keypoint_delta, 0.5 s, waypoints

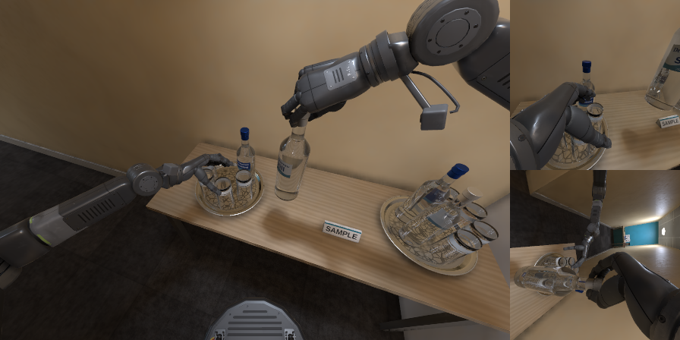R 99 221 348, -14 82 55, -97 0 -25, 19, tips 15 29 124, 23 63 126, 5 63 125, -10 43 56, -22 42 51. L -103 470 398, 72 69 -1, -25 24 -94, 92, tips 15 7 124, 21 -100 126, 4 -100 125, -12 -101 122, -28 -100 104. Base. Head 0 47. Camera 700, 0 74 67, 100 0 0

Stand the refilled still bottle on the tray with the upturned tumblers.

R499497499485499497514500504t501530488i497481493m500484493r500500500l500500500 L499500500501499504498501495t500500500i500500500m500500500r500500500l500500500 B511514509 E500500
